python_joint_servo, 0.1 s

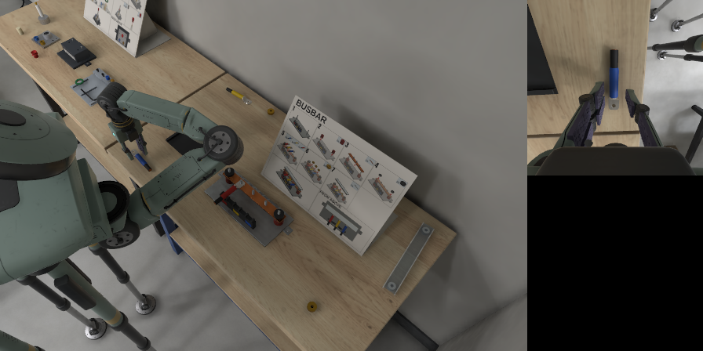R joints 2 109 -70 132 -62 91 27, 338 301 47, 0 0 -100, -96 -28 0, 35. Torso joints 579. Base. Camera 368 -636 1086, 25 52 -82, 90 -43 0
arm.servo_j([0.040, 1.905, -1.214, 2.305, -1.086, 1.596, 0.477])
arm.gripper.move(0.035)
torso.move(0.579)
base.move(0.000, 0.000, 0.000)

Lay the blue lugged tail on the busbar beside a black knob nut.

arm.servo_j([0.036, 1.895, -1.251, 2.318, -1.119, 1.573, 0.488])
